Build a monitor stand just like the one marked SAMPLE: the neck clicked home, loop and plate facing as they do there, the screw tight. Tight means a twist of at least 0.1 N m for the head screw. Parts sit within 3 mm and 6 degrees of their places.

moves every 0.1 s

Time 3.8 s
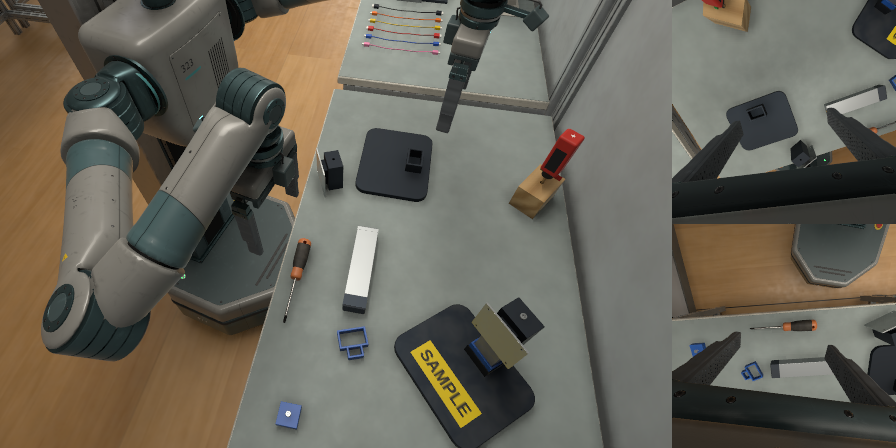C556 R472660360500600500541500591128e422630304 L557639413500600500459500409128e538605489

R499499501 L499499502
R501500502499501500500 L501499504
R503501503499503499500e502496501 L505498508500498500500e500497505
R508503504498506499500e504491502 L511499516500497500500e500491513
R513506506496509498500e506486503 L518499524500495500500e499484522
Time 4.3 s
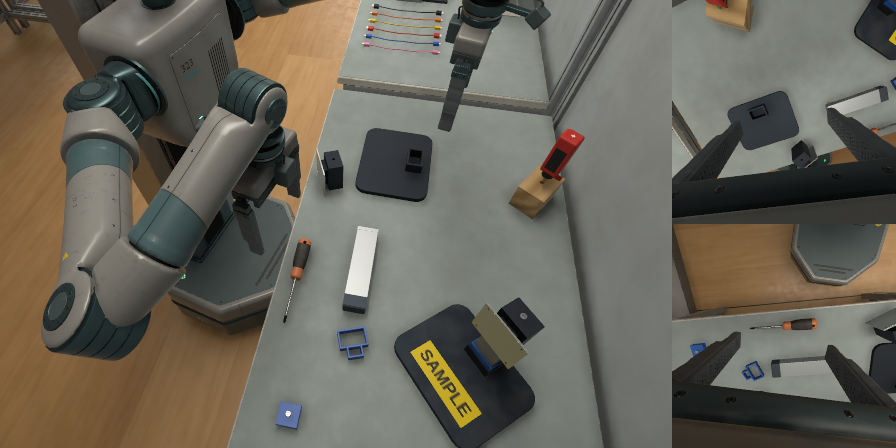C556 R473660361500600499543501590128e422629304 L559638415500600501460501408128e539603491

R519510508495513497500e511483505 L525500534500493500500e499481529
R524514510493517496493e517482508 L533498542499491500500e497475535
R528516511492520495500e522481510 L538499548499489500500e495473537
R530519511492521495485e526480513 L541499551499488500500e495478536
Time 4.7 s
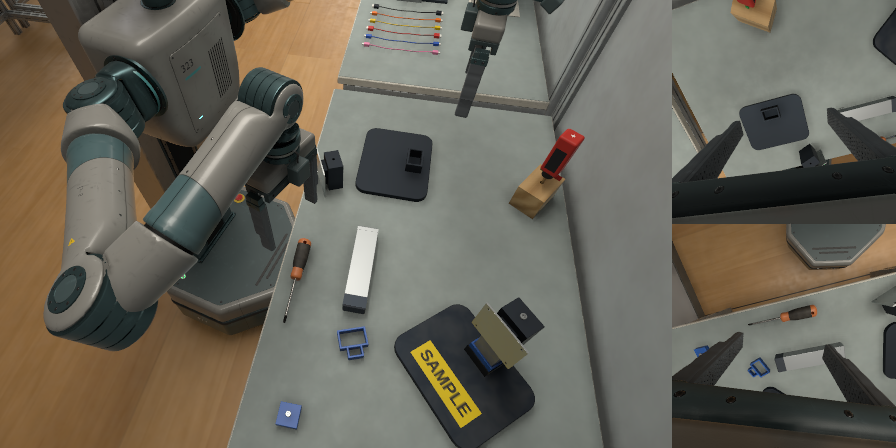C556 R479664362502600493555504583121e427623306 L566639424500600501467500406128e538596502

R530519511492522495500e528479515 L541499553500488500500
R529520510492522495491e529478517 L542500553500488499500
R528520510492522495500e531480519 L542500553500489499500
R528521510491522495490e533480521 L543500553500488499500
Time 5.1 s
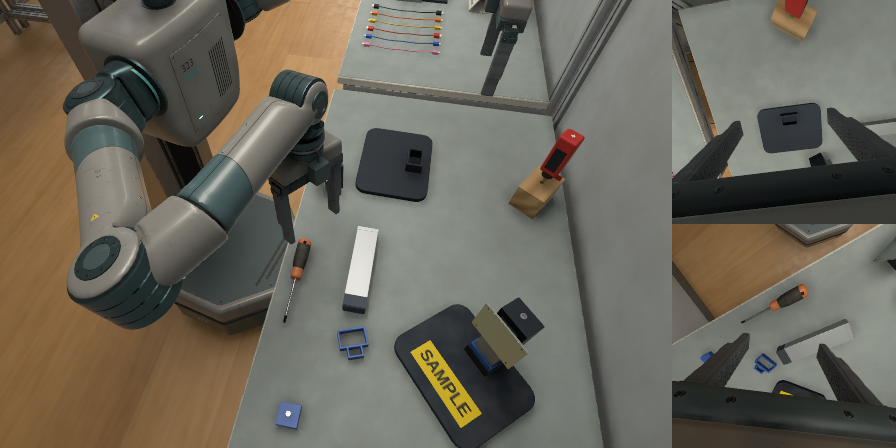C556 R490671366504598482576509564102e436616311 L582639442500600500481500402128e538593512

R528522510491522495500e536485523 L543499552500489500500
R528522510491522495495e537487525 L542499552500488500500
R527522509491522494500e537491526 L538499548500489500500
R526522509492522494500 L532500543501490499500
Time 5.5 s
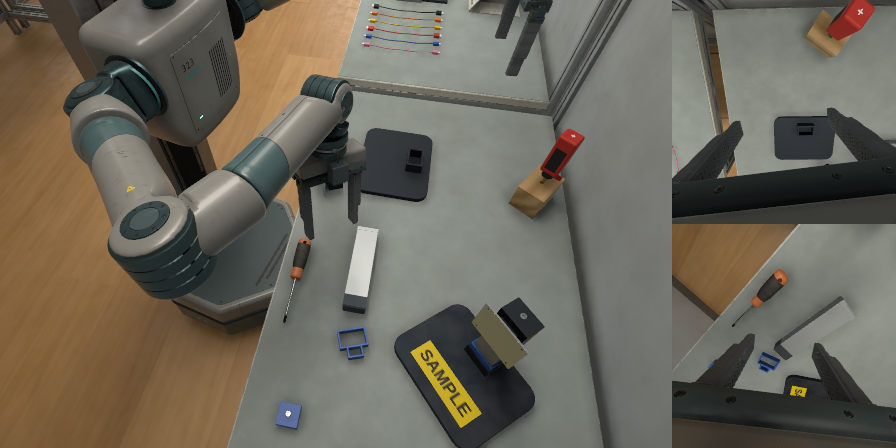C556 R499679369503596471590510542087e447611319 L596639459499600499494499400128e538595518

R525522509492522495500e538499529 L524500534501493499500
R525524509492522495500e537498530 L517499525501495499500
R524525508491522495500e537497533 L511498516
R524526506491522495500e536502533 L505498509500498499500
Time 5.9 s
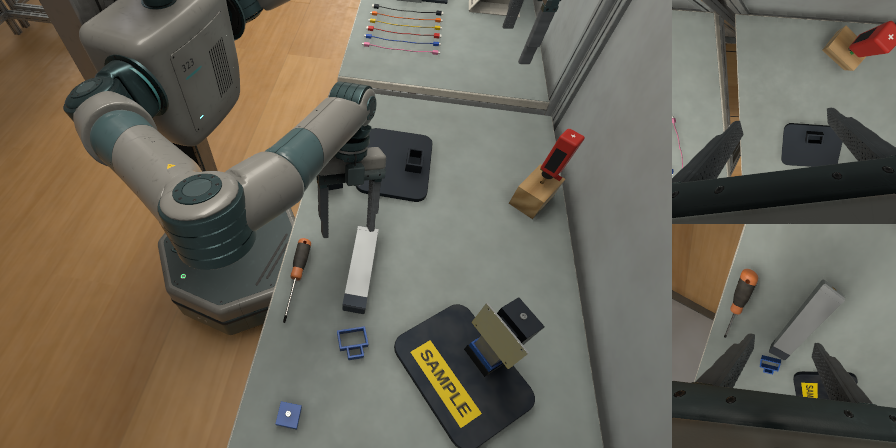C556 R508686371499593462598508518087e459610329 L603639468500600500501500400128e539596519

R522527505491522495500e533510529
R519529503492522495500
R515529501493520495500
R511527499493517495500
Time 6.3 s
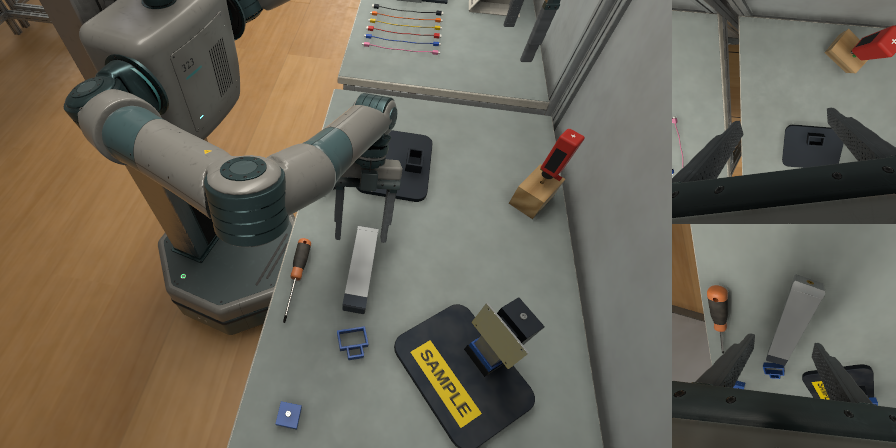C556 R514696372493589454600504493087e469614338 L604639469500600500502500400128e539596520

R507523498495512496500
R504518497496508497500
R502512498498505499500
hold
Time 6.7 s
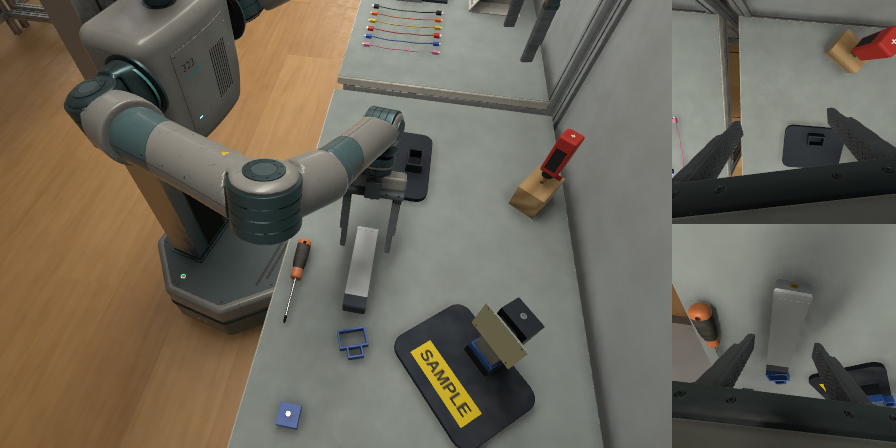C556 R517702372490587451598500481087e473618341 L604639469500600500502500400128e539596520

hold
hold
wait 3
R498499499
R497498499 L497498499
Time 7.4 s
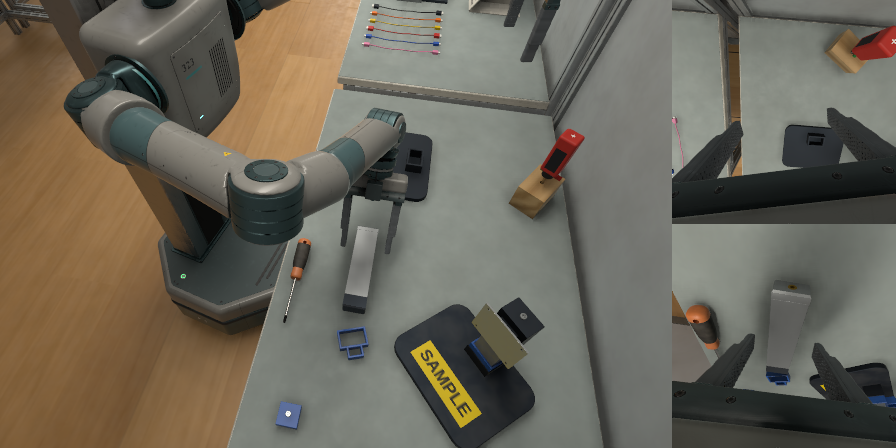C556 R517703372489586451598501480087e474619341 L604639469500600500502500400128e539596520

hold
hold
hold
hold
R498503499500500499500
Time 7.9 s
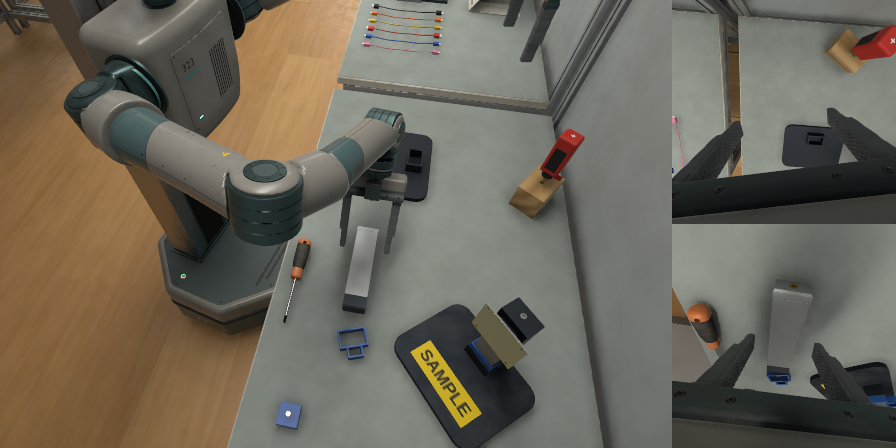C556 R516703371489586451598501480087e473618341 L604639469500600500502500400128e539596520

R498508498
R497517495
R496523494
R497525493
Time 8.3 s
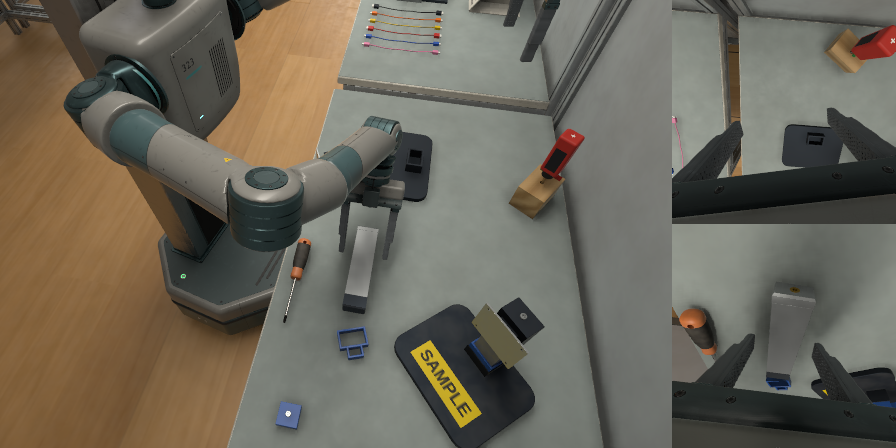C556 R516708370490586451598500480087e473621340 L604639469500600500502500400128e539596520

R498523494
R498517495
R499510496500500499460
R499504498500500499460
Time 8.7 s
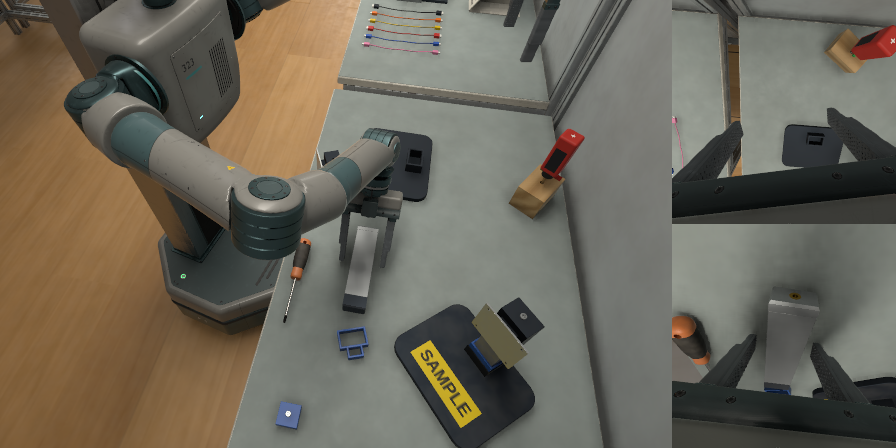C556 R516714368490587451598500480067e473625339 L604639469500600500502500400128e539596520

R499500499500500500460
R499499500500500500460
R498499500500500500490
R498499500500500500490
R498499500500500500490
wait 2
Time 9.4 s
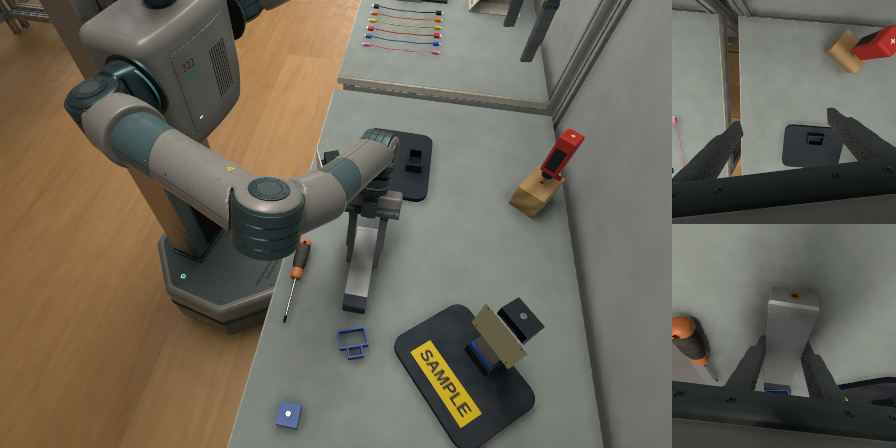C556 R515714368490587451598499480050e473625339 L604639469500600500502500400128e539596520

R499499500
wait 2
R499496500
R499493501
R500486502502501498500
R500480503502503496500
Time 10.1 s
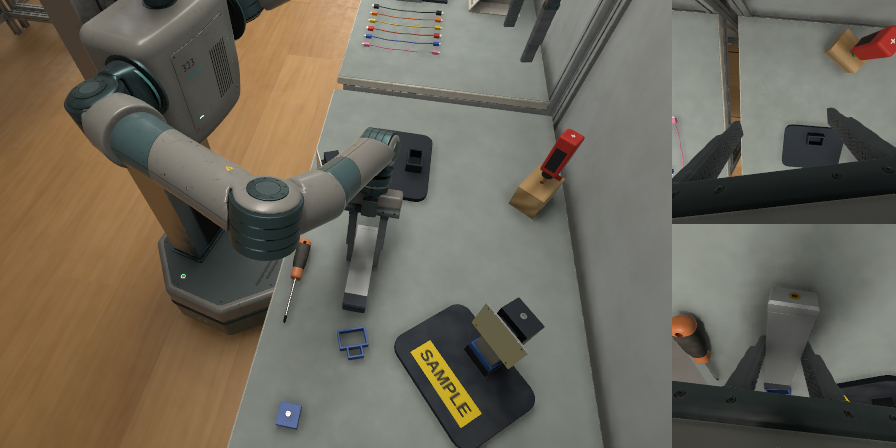C556 R516712369491587452598499479050e473625338 L604639469500600500502500400128e539596520

R502474507504506493500
R503469511506508491500
R506467516508511488500
R509468521509512486500
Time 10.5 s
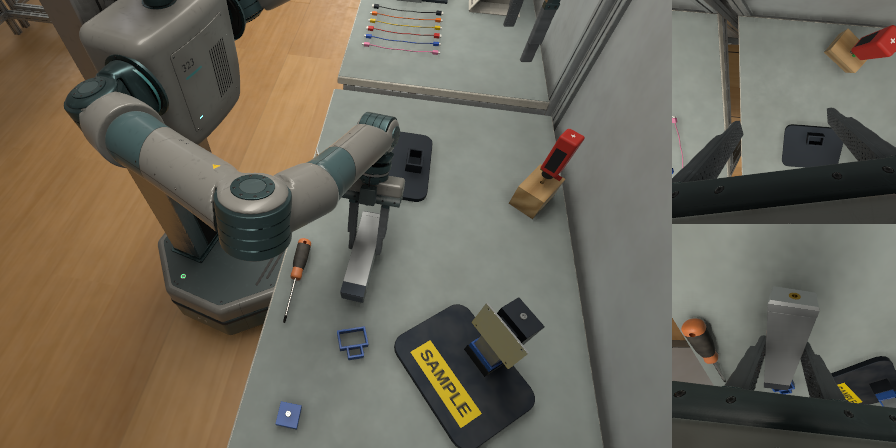C556 R517704372495590458596492472050e470620336 L604639469500600500502500400128e539596520

R511470525510514484500
R513472528511515483500e494490496
R514474530511515482500e495490497
R515475532511515482500e497491499
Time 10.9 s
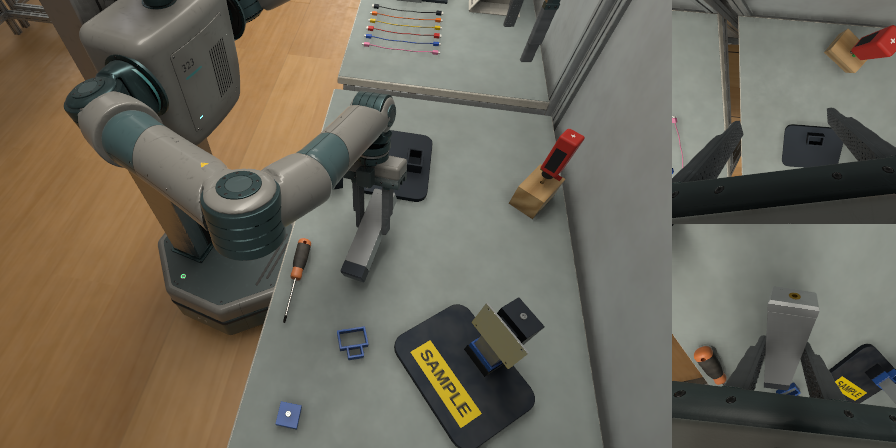C556 R522695381508595470586478453050e467616334 L604639469500600500502500400128e539596520

R515476532511514482500e499494501
R515477533512514483500e499496500
R515478533512514483500e501498502
R516479534512515483500e503499503
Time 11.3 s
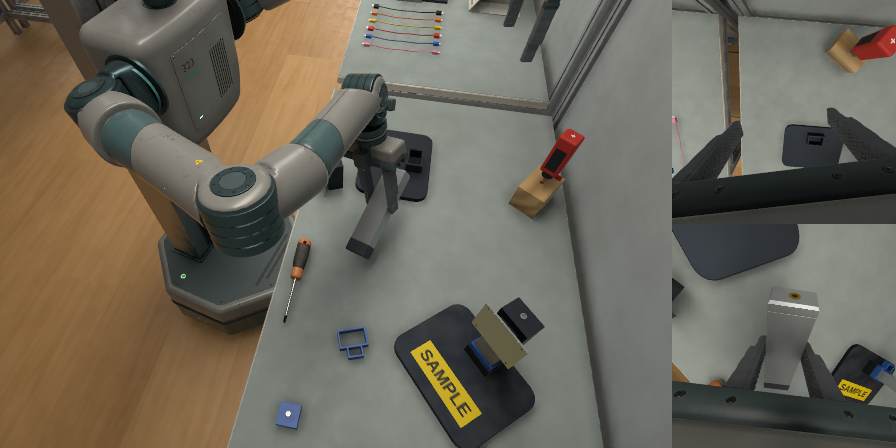C556 R527688391522595480572470437050e467614334 L604639469500600500502500400128e539596520

R517479534511515482500e505500505
R517480534511515482500e507501507
R517480534511515482500e509501510
R517480534512515483500e509501510
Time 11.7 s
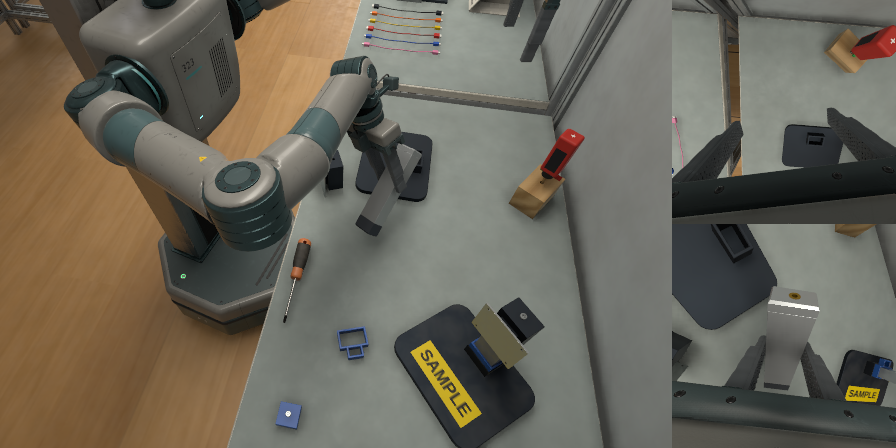C556 R532683401536592485555466424050e468614336 L604639469500600500502500400128e539596520

R517481535512514483500e511503512
R517482535512514482500e513505514
R517482535511514482500e515504517
R517481535511515482500
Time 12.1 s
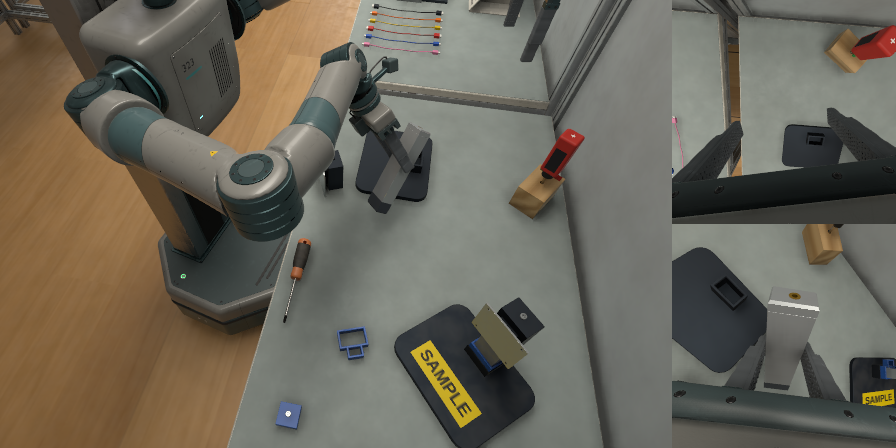C556 R539677413553584490533469411050e472615341 L604639469500600500502500400128e539596520

R517481535512515482500
R516482535512515482500
R516484534512514482500
R515486534511514482500
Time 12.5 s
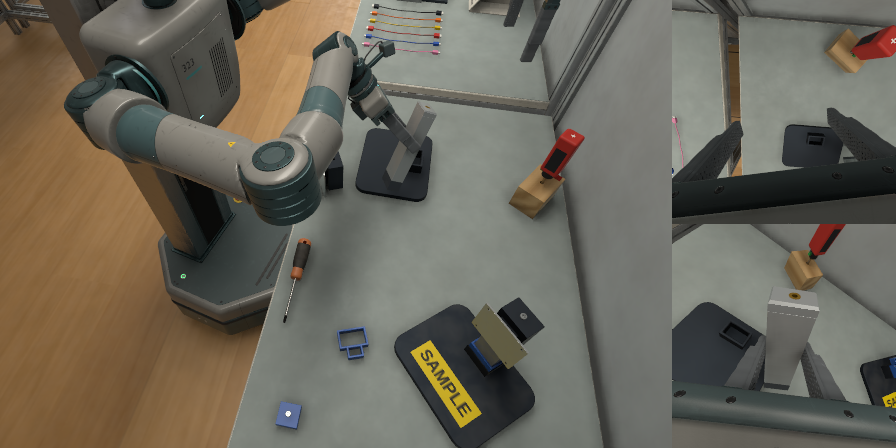C556 R545672424567573490512476404050e479617348 L604639469500600500502500400128e539596520

R516487534512514482500
R516488534511515482500e523514537
R516492533511515483500e522516537
R514496532511514483500e521518540
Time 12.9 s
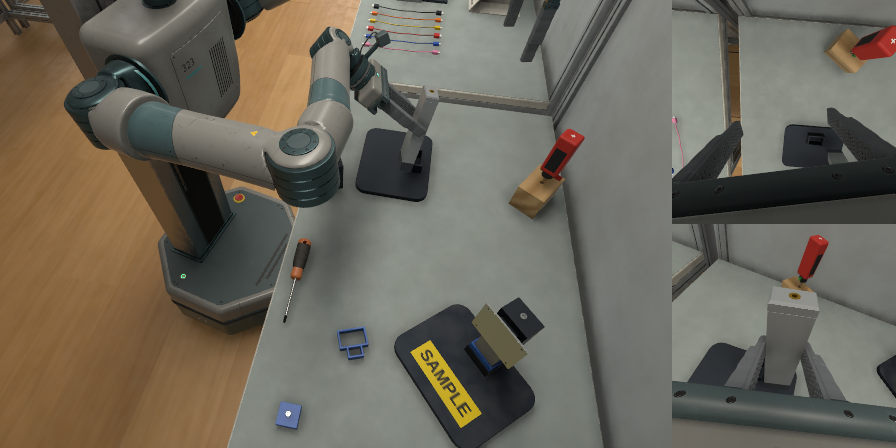C556 R551669435578561486492488401050e486621360 L604639469500600500502500400128e539596520

R512501529510512485500e518520536
R510504524509510487500e514512533
R507506518506507491500e510504526
R504506512504505494500e506498518
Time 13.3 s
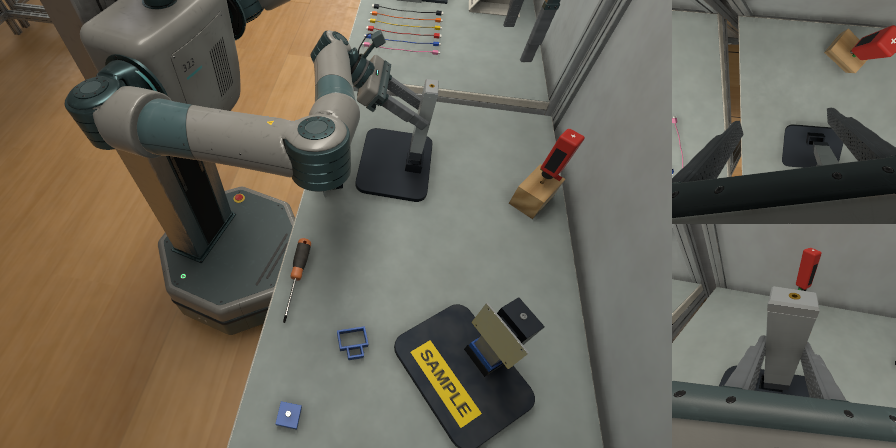C556 R555671443584551482480499402050e491625371 L604639469500600500502500400128e539596519

R501504507e504499512
R500502503501501498500e502500506
Re500498500
hold
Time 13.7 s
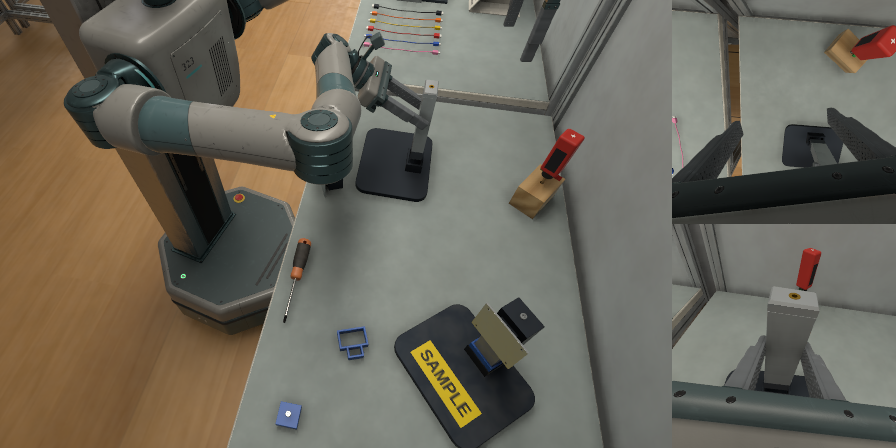C556 R555673444585550482479500402050e492625374 L604639469500600500502500400128e539595520

hold
hold
R498499500
R499502499
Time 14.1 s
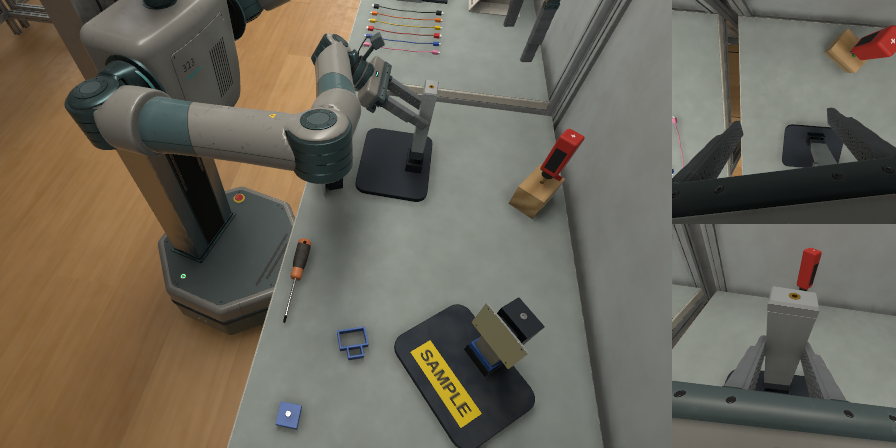C556 R555673444585550482479500402050e492624374 L604639469500600500502500400128e539596519

R499507500e501503502
R499511500e501500504
R498516500e501496505
R497519500500501500500e502501507
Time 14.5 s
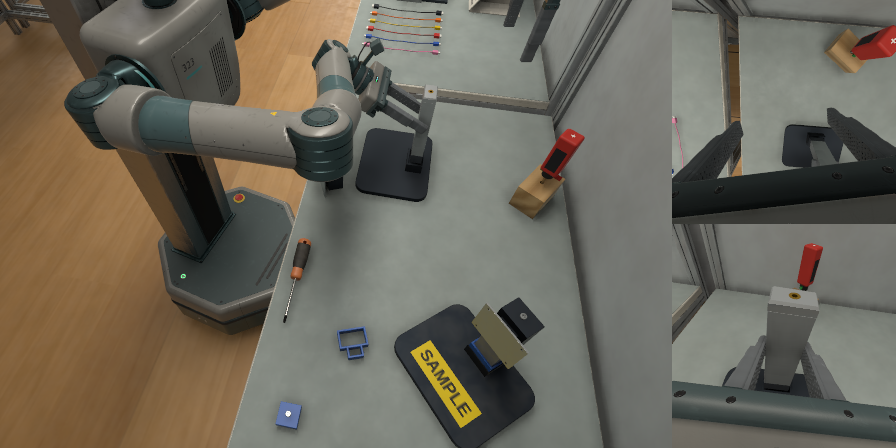C556 R555676444585549482479500402050e492624374 L604639469500600500502500400128e539596519

R497521499e502507505
R498521500e502512502
R498513500
R498507500
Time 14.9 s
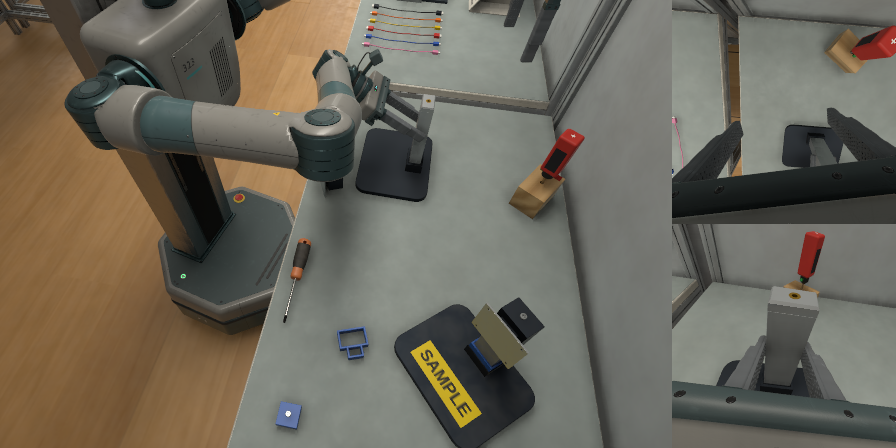C556 R555682444585550481478500402050e493626376 L604639469500600500502500400128e539596519

R498504500
hold
hold
hold
hold
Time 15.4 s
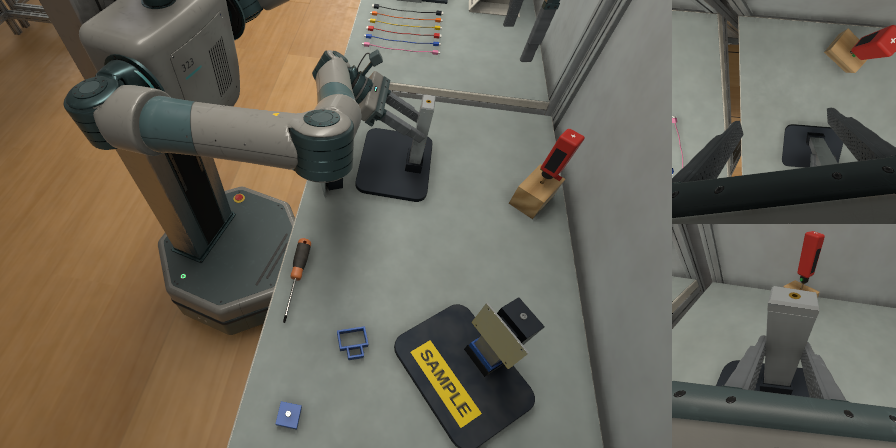C556 R555682444585549481478500402050e493626376 L603639469500600500502500400128e539596519

R498503501500500500527
R498502501
R495501501
R492495501
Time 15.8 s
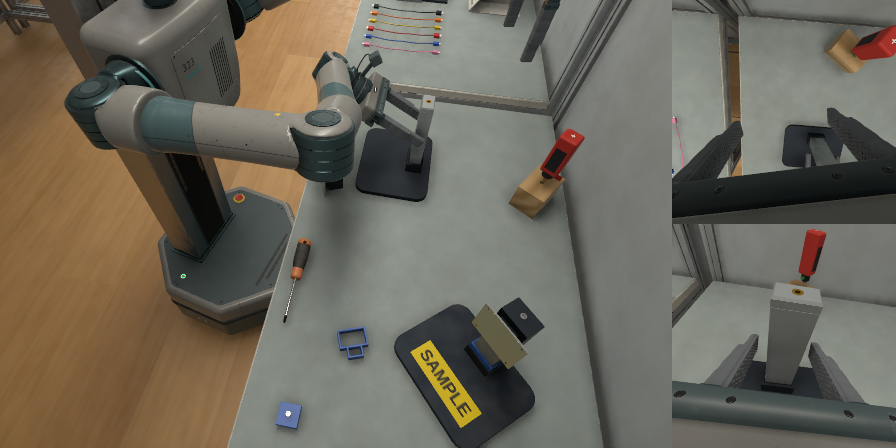C556 R555683444585550481478500402077e493627376 L604639469500600500502500400128e539596519

R484489502e499484502
R477485502e498471507
R469480499500502500500e496455511
R463478493501505501500e494454510
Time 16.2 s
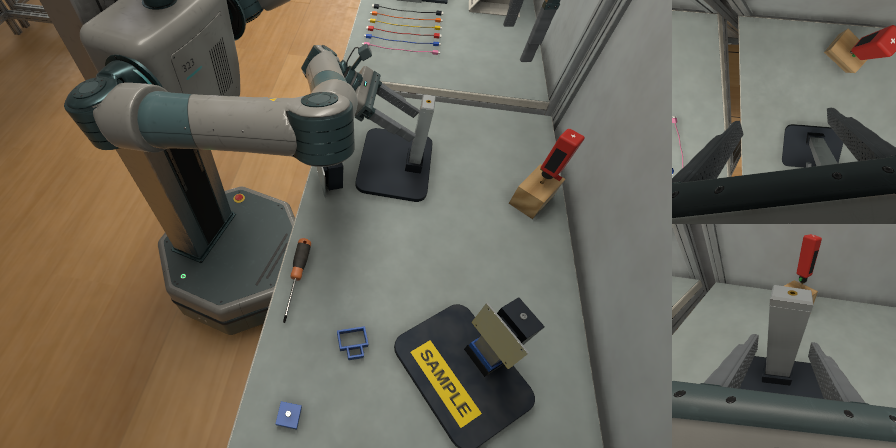C556 R548679445585549480477500403077e493619378 L604639469500600500502500400128e539596519

R460480480501509502500e491453507
R460484467502513502500e488453502
R463490451502516503500e484454493
R466496439503519503504e481456486
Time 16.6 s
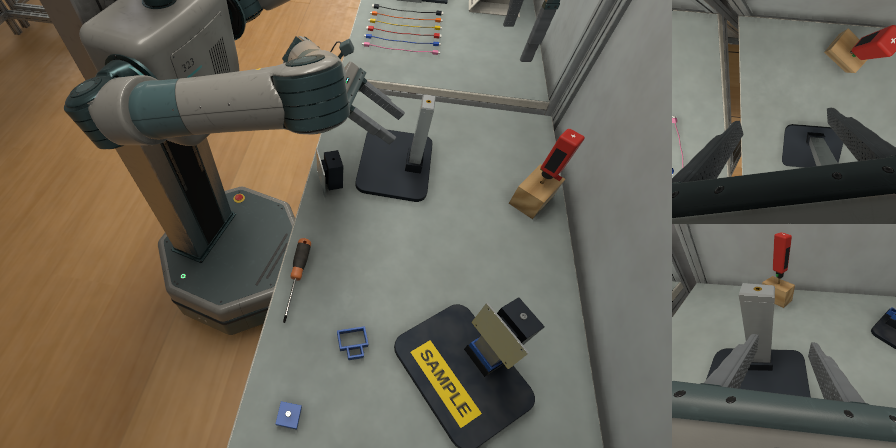C556 R537674437582551473467502406077e489604379 L604639469500600500502500400128e539596519

R470502430503520504500e481470475
R473505427503521504503e482485465
R476509425503521504500e483498457
R478511424504522504504e482506452
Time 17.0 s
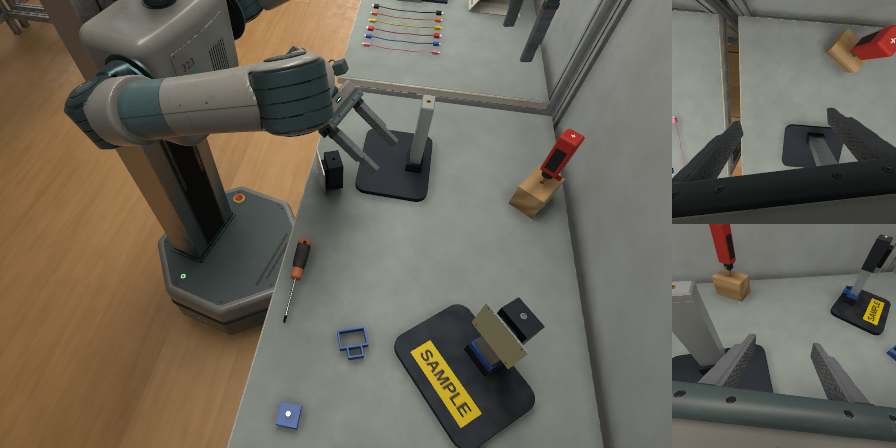C556 R528676412571556456445504416088e483596370 L604639469500600500502500400128e539596519

R479513424504521504500e480509450
R479514425503521504503e479511449
R480515425503521503500e477513450
R480516426503521503500e475514451
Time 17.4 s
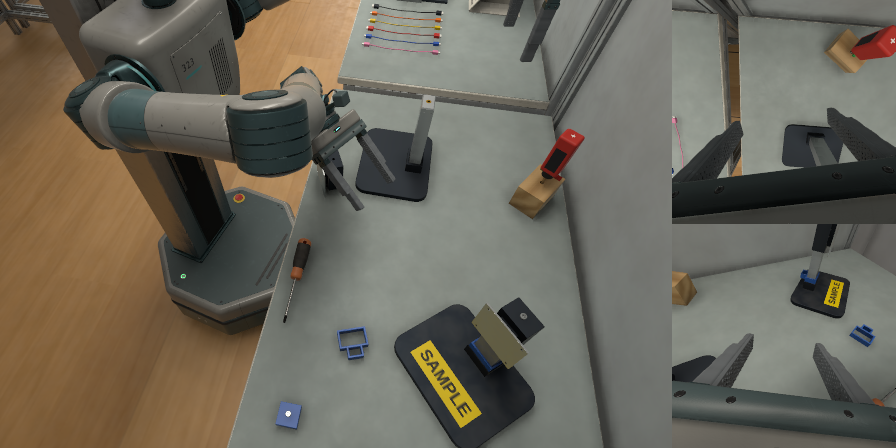C556 R522680391559560445430504429091e476599354 L604639469500600500502500400128e539596519

R481517426503521503500e472515451
R481518427503521504500e470515453
R482520427503521504500e469516455
R483521428503520503504e468517457
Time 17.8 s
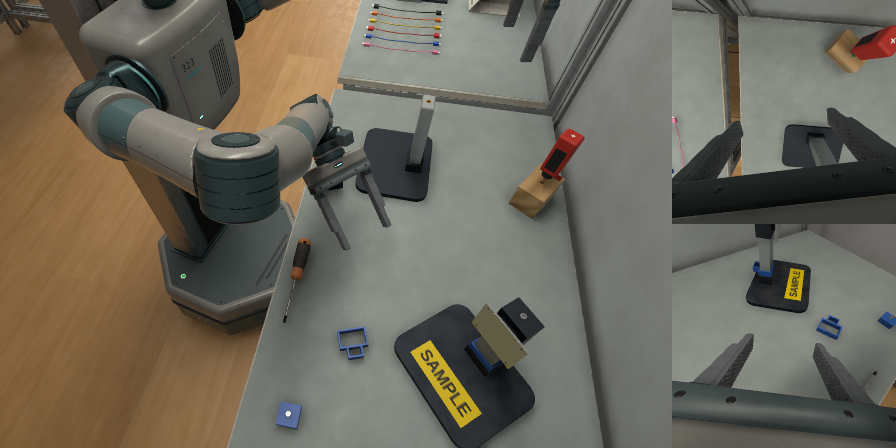C556 R516687365540565435414503450091e467603339 L604639469500600500502500400128e539596519

R484522428503520503500e468518460
R484524429503520503497e468520462
R485527432503520503500e471521467
R486529436503519503500e475522472
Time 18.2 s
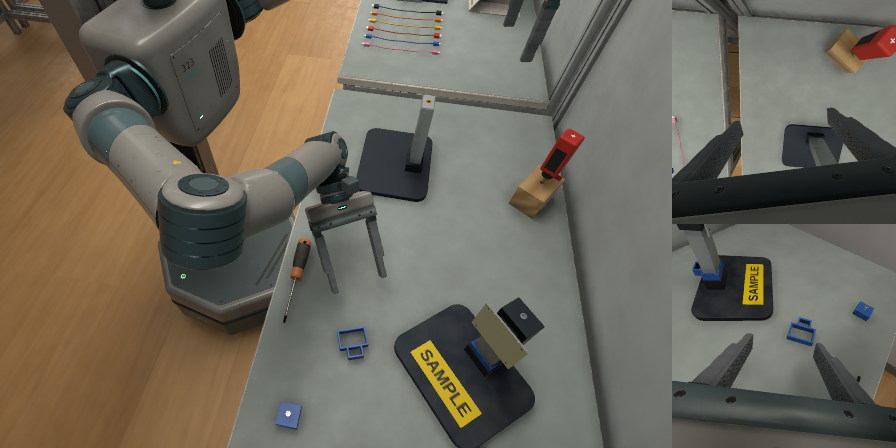C556 R511695342523568431405502470092e456609326 L603639469500600500502500400128e539596520

R488529444503516502500e480520479
R489526453502513502500e484519483
R492521466501509501500
R495515477
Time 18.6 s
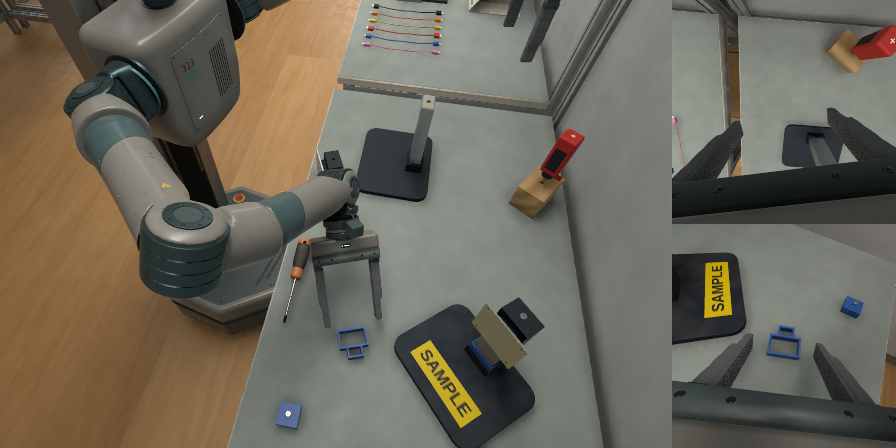C556 R508703328511570430401500484092e450615320 L603639468500600500502500400128e539596520

R497509487500503500500
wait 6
R500499501
hold
hold
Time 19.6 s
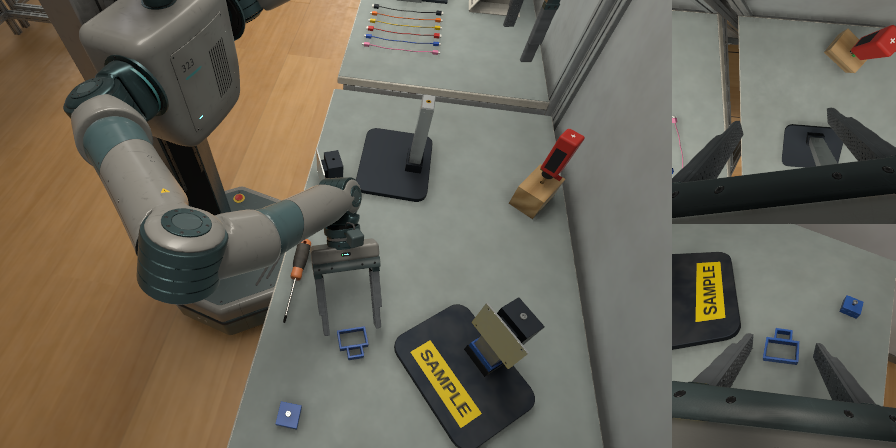C556 R508705325510570430401500486092e449617319 L603639469500600500502500400128e539596519

R500502500
R500505498
R501512495500499500500
R501516493
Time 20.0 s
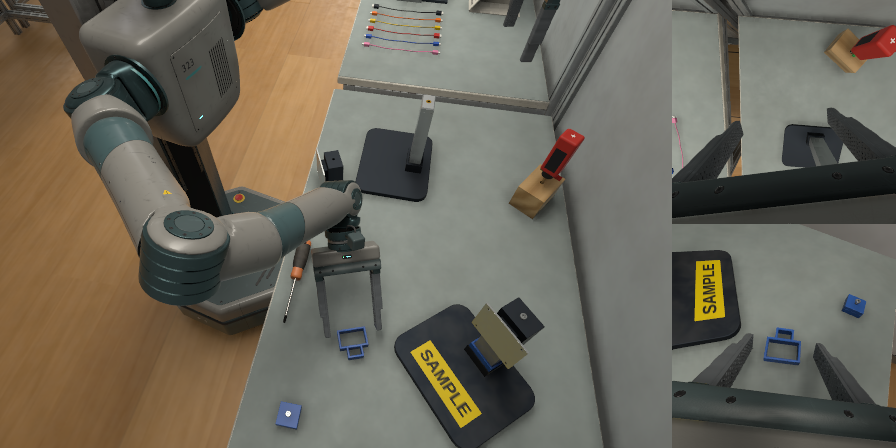C556 R508708325510570430401500486092e449618319 L603639469500600500502500400128e539596519

R501518493
R501516494
R500512495
R500507497501500500460
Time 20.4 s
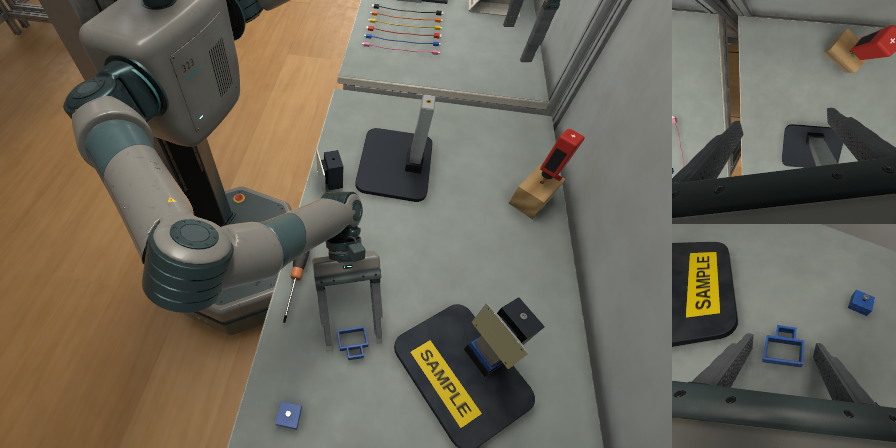C556 R509713323510570430401500485092e450622318 L604639469500600500502500400128e539596519

R499502498501500499460
R499499499500500499460
R499498500500500500460
R499499500500500500490
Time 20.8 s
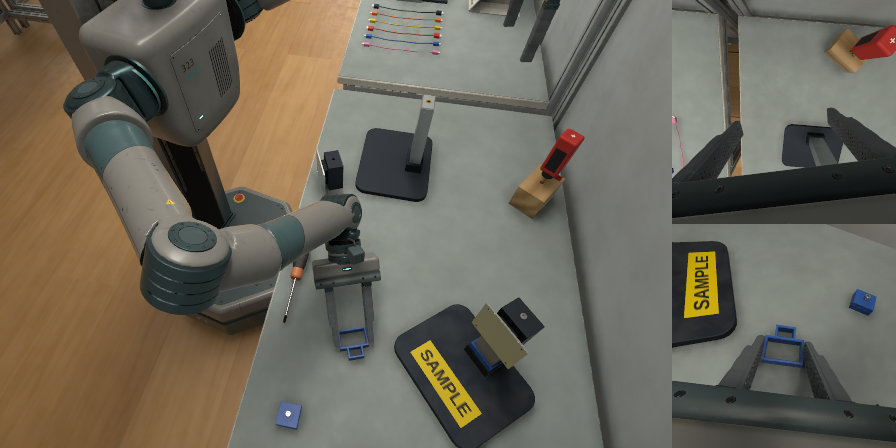C556 R509713322510571430401500485058e449622318 L603638469500600500502500400128e539596520

R499499501500500500490
R499499501500500500490
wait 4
R499496500
R500492501500499500500e501492502
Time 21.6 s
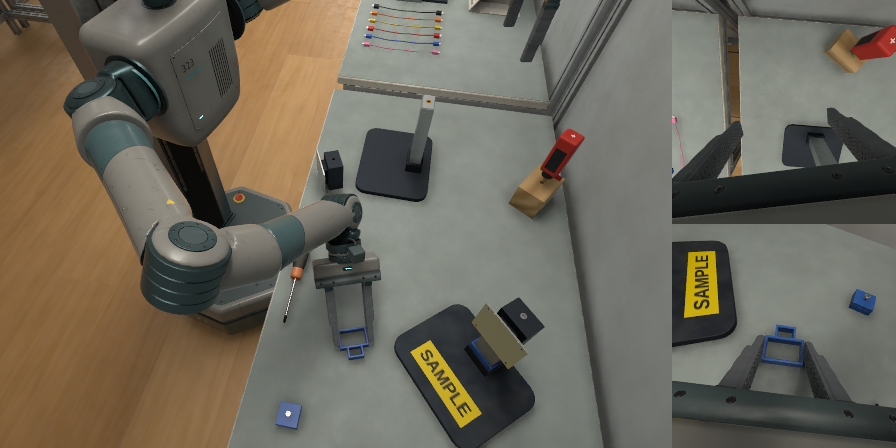C556 R509713322510571430401500485058e449622318 L604639469500600500502500400128e539596519

R501483505500497500500e500489502
R504475511500495500500e500483503
R507466520500492500500e501479505
R511459529500489500500e503475508
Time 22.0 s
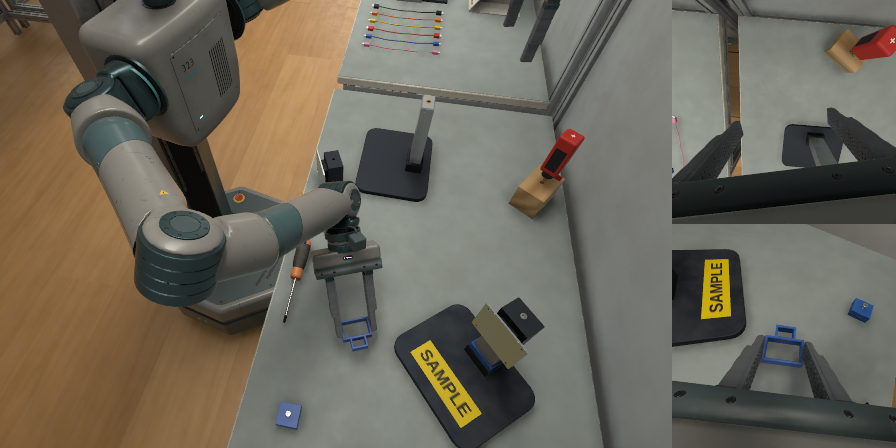C556 R510707325514571431402500481058e448617318 L603638468500600500502500400128e539596520

R514455540500486500500e507472512
R518454548500484500500e511471516
R521455554500482500500e515470521
R523458558500482500500e518472524
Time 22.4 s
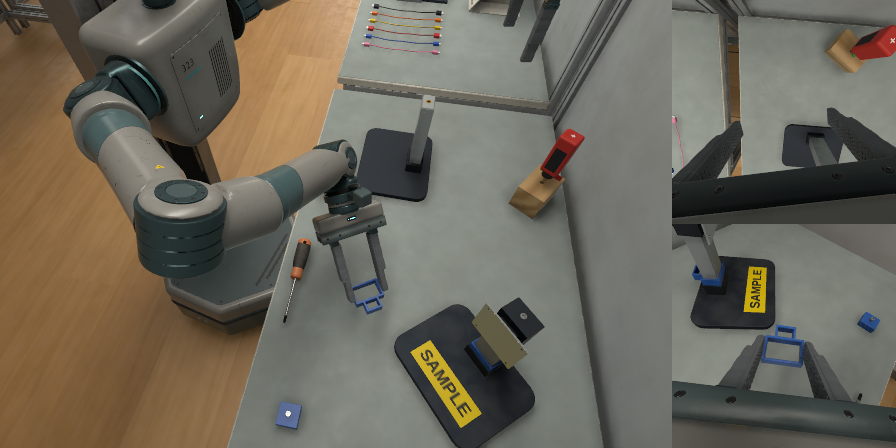C556 R516691341527571435407500462058e451608323 L603639469500600500502500400128e539596519

R523461561500482500500e520474526
R522463563500482500500e521475528
R523465565500481500500e521477529
R524467566500481500500e521478531
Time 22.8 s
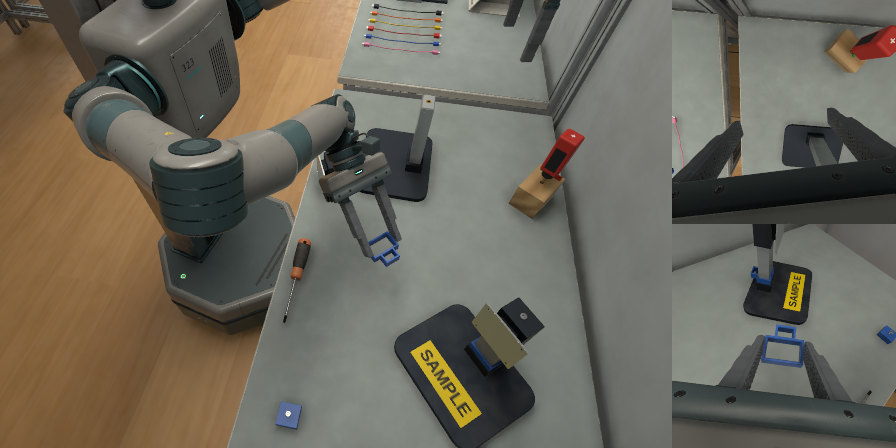C556 R523680358538571440416500446058e458599332 L604639469500600500502500400128e539596519

R525468566500481500500e521480532
R526468566500481499500e520480533
R525469567501481499500e518482533
R523470567501481499500e517484533
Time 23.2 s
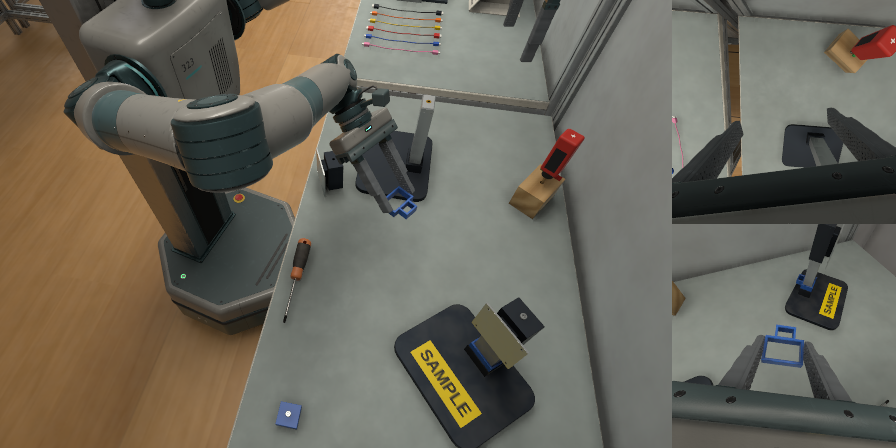C556 R533669382551571451430500428058e464592342 L604639469500600500502500400128e539596520

R523471566500481500500e516486532
R524472566500481500500e516487532
R524473566500481500500e516489532
R524474568501481499500e515491532
